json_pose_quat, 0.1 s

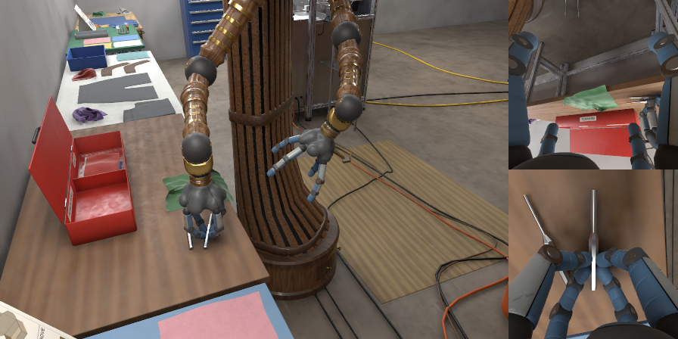R 99 -806 870, 0 0 -100, 95 -31 0, 12, tips 0 -16 175, 16 3 176, 3 16 175, -16 -2 176. L 245 -494 943, -53 -20 -82, 79 -46 -40, 195, tips 0 109 179, 110 0 179, 0 -110 179, -110 0 179. Base. Camera 654 -1505 1599, -42 75 -51, 88 47 -3
{"right": {"position": [0.099, -0.806, 0.870], "rotation": [0.001, -0.809, -0.588, 0.000], "gripper": 0.012, "thumb": [0.000, -0.016, 0.175], "index": [0.016, 0.003, 0.176], "middle": [0.003, 0.016, 0.175], "ring": [-0.016, -0.002, 0.176]}, "left": {"position": [0.245, -0.494, 0.943], "rotation": [0.062, -0.804, -0.514, 0.293], "gripper": 0.195, "thumb": [0.000, 0.109, 0.179], "index": [0.110, 0.000, 0.179], "middle": [0.000, -0.110, 0.179], "ring": [-0.110, 0.000, 0.179]}, "base": [0.000, 0.000, 0.000]}

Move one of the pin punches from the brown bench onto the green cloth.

{"right": {"position": [0.099, -0.805, 0.868], "gripper": 0.000, "thumb": [0.000, -0.011, 0.172], "index": [0.004, 0.000, 0.170], "middle": [0.000, 0.005, 0.170], "ring": [-0.004, 0.000, 0.170]}}
